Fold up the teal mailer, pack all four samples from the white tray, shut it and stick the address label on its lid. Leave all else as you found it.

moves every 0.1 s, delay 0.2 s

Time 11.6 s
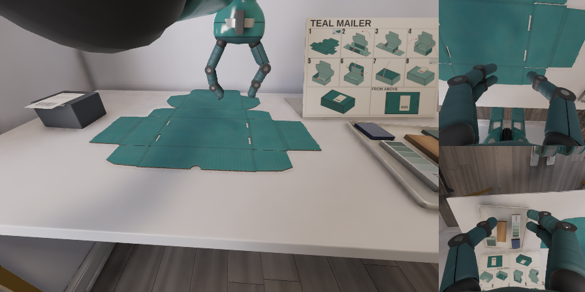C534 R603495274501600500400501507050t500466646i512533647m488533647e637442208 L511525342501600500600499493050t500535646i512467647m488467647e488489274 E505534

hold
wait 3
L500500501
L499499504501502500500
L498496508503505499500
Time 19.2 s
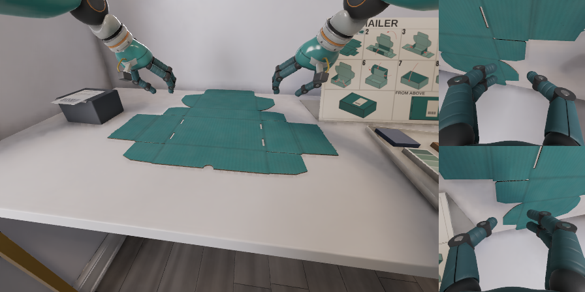C534 R547536374478582553403477495050t500466646i512533647m488533647e591479276 L454536384532582548406523524050t500535646i512467647m488467647e405480287 E508534

hold
R500518499 L501517501
R499536499 L503533502
R499540498 L503536502499499500500
R500528499 L501525502
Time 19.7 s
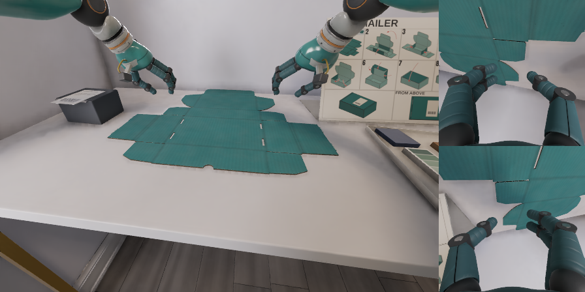C534 R547538374478582553403477495050t500466646i512533647m488533647e590480276 L454538384532582548406523524050t500535646i512467647m488467647e406482288 E508534

R500523499 L500519499
R500519498 L501517498
R499511499 L500510499
hold
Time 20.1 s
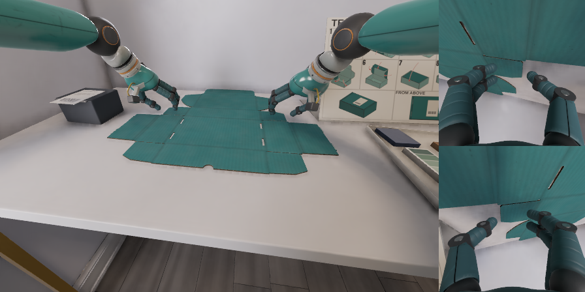C534 R547552374478582553403477495050t500466646i512533647m488533647e587488275 L455551384532582548405523523050t500535646i512467647m488467647e410488288 E508534

hold
R499506498 L501507498
R498505494 L500506494
R498505488t500498501 L500505488
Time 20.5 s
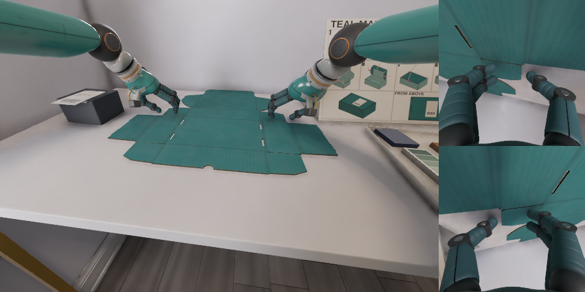C534 R547554374479581554403478495049t500467645i512533647m488533647e586489275 L455552385531582549405522523049t500533645i512467647m488467647e410489288 E508534

R498504480 L498505480t500502501
R497504473 L497504474t500503501
R497503467498501501500t500497501 L496504468498501499500
R496503463t500496501 L496504464t500504501
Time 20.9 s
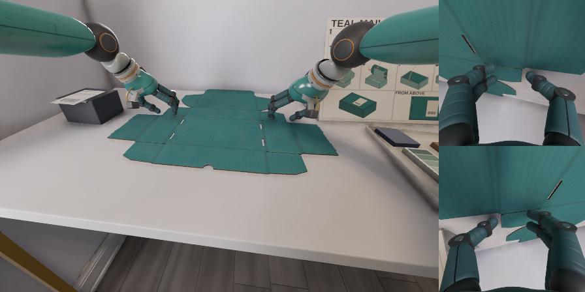C534 R546554369478581554403478495048t500468645i512533647m488533647e591489273 L455552380531582549405522523048t500532645i512467647m488467647e405489285 E508534

R496504461499501500500 L495504462
R496504461 L495504462t500504501
R496504461499502501500 L495504462498501499500
R496504461t500496500 L495504462
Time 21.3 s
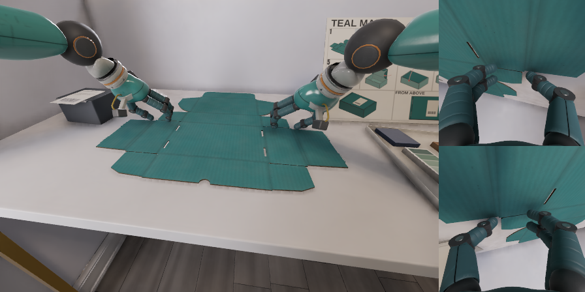C534 R544553354479581554403478495049t500467646i512533647m488533647e602490267 L453551367531582549405522524049t500533645i512467647m488467647e393487278 E508534

R495504461 L495504462
R496504461498501500500 L495504462498501500500
R496505461 L495505462t500503500
R496505461 L495505462t500503500
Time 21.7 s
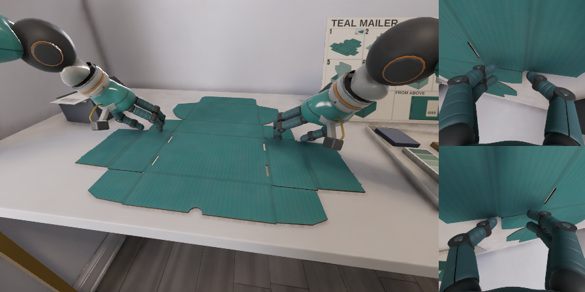C534 R543553338479581555403477496051t500465645i512533647m488533647e611491259 L452551351532581548406522525050t500534646i512467647m488467647e383485270 E508534

R495504461499501501500 L495505461498500499500
R495505461t500498500 L495504461498501499500
R496505461498502501500t500499501 L495504462
R496504461 L496505463
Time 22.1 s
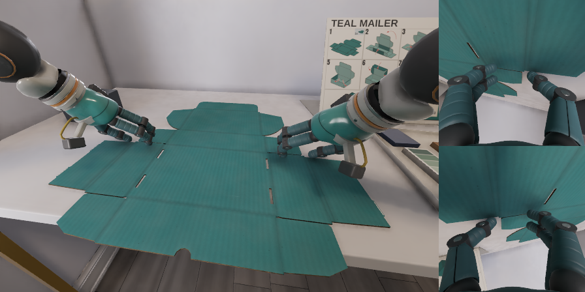C534 R541553322480581555403478497051t500465645i512533647m488533647e616493253 L450552336532582548406522526050t500535645i512467647m488467647e375483261 E508534

R496504464 L496504466498500499500
R496505469 L496504470
R497504475 L497504477t500501501
R497504481 L498504482
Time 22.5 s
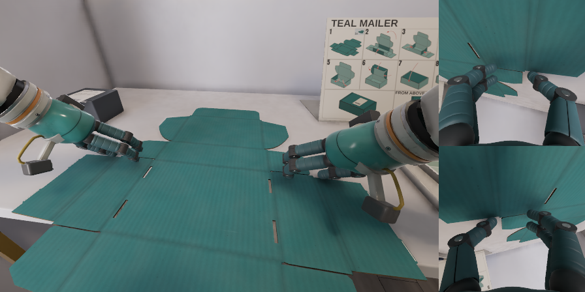C534 R539553306480581555403477499050t500466646i512533647m488533647e619496247 L448552321533582548406522528051t500536645i512467647m488467647e370480254 E508534

R498504489 L498504489t500500501
Lt500500499
Lt500500499
R500504497
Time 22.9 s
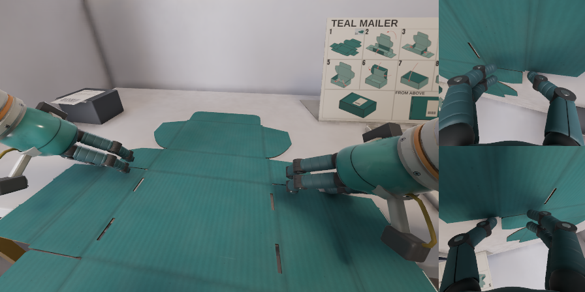C534 R538553299480581555403478499050t500466646i512533647m488533647e620497245 L447552314533582547406522528051t500535646i512467647m488467647e367479250 E508534

Lt500501501
R500502498 L500501498
R500493500t500499500 L501491501
R500482502499501500500 L503479506499501500500
R494476502498501498500 L513475514499504502500t500499500
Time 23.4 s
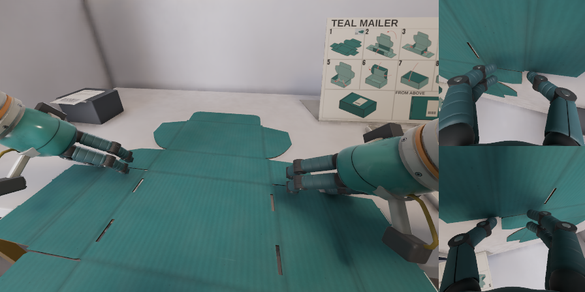C534 R538553299480582554403477499050t500465646i512533647m488533647e620497245 L447552314533582547406522527050t500534645i512467647m488467647e367478250 E508534

R487482496495501495500t500501500 L525482517497508504500
R478493488492502492500 L536492520496512506500
R472502481489503490500 L543498522496514507500
R470507478488503489500 L545501522496515507500
